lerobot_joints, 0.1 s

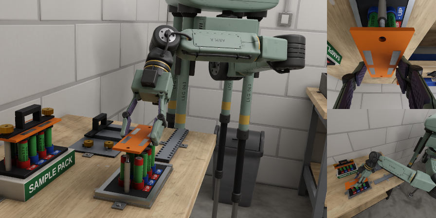R joints -14 104 87 100 114 73 111, 783 -367 917, 62 -26 -75, 38 92 0, 57. Torso joints 580. Base. Camera 1518 -432 1165, -96 15 -25, 14 99 6
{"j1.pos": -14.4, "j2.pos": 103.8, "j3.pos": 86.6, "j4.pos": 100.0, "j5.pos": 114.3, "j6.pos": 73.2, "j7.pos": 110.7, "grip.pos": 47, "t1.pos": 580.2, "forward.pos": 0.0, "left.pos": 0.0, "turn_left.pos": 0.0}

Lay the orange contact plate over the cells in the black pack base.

{"j1.pos": -14.4, "j2.pos": 103.6, "j3.pos": 87.0, "j4.pos": 100.1, "j5.pos": 114.7, "j6.pos": 73.0, "j7.pos": 110.4, "grip.pos": 40, "t1.pos": 580.2, "forward.pos": 0.0, "left.pos": 0.1, "turn_left.pos": 0.0}
